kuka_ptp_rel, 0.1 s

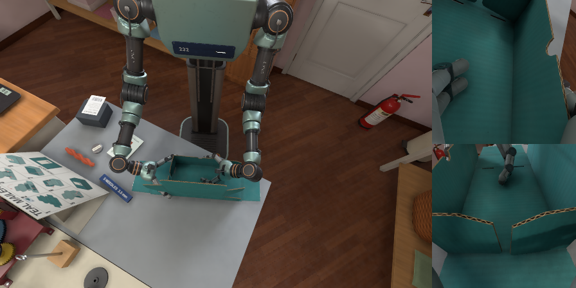R joints 18 10 60 76 -88 -12, 502 -106 45, 3 92 -39, 100 -3 0, 126, tips 0 -93 133, 12 95 133, -12 92 135. L joints 18 -2 69 52 -99 14, 459 32 42, -21 -80 -57, -94 0 35, 83, tips 0 51 145, 12 -48 147, -12 -51 145. Torso joints 771. Base. Camera 755 36 914, -44 4 -90, -4 100 7

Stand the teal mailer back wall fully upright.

R: PTP_REL {A1 -0.07, A2 0.01, A3 0.14, A4 0.01, A5 -0.01, A6 0.07}
R: SET_thumb({thumb_x 0.0, thumb_y 1.4, thumb_z 1.1})
R: SET_index({index_x 0.0, index_y -1.6, index_z 1.5})
R: SET_middle({middle_x 0.0, middle_y -1.4, middle_z 1.0})
L: GRIP(84.9)
